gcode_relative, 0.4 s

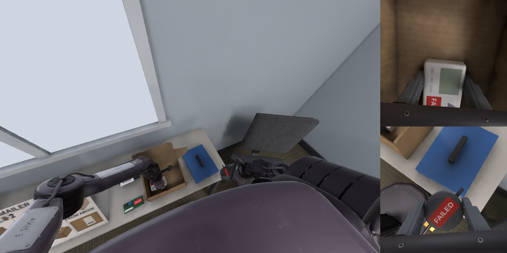R 262 -295 179, 38 32 -87, 64 -76 0, 56. L 397 55 19, 0 -5 -100, -100 -1 0, 57. Base. Camera 123 -30 876, 57 -24 -79, -38 -92 0

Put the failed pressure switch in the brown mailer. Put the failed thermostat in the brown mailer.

T1 G91 G1 X0.0 Y0.0 Z0.0 A0.0 B0.0 C0.0 S45.9
T2 G91 G1 X0.4 Y0.8 Z-0.4 A0.0 B0.0 C0.0 S71.0
